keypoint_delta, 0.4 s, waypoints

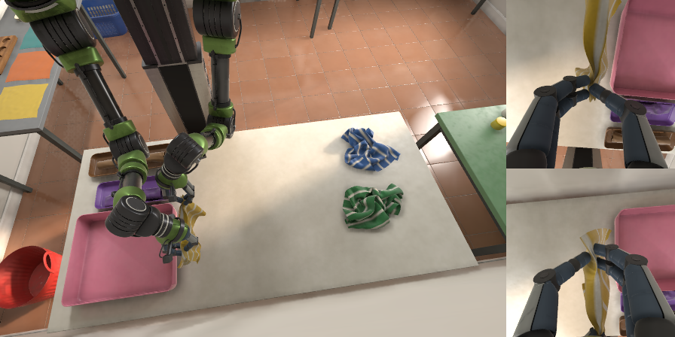R -225 769 105, 4 97 -25, -99 0 -15, 1, tips 0 -8 142, 12 10 145, -12 10 145. L -249 770 263, 4 97 -24, -99 1 -16, 0, tips 0 7 142, 12 -9 145, -12 -8 145. Base. Camera 1057, -1 90 44, 100 1 0

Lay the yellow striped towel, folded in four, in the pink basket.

R501500500494500499503500501t500510496i500490496m500491497 L500500500500500500500500500t500490495i500510496m500508497 B503425502
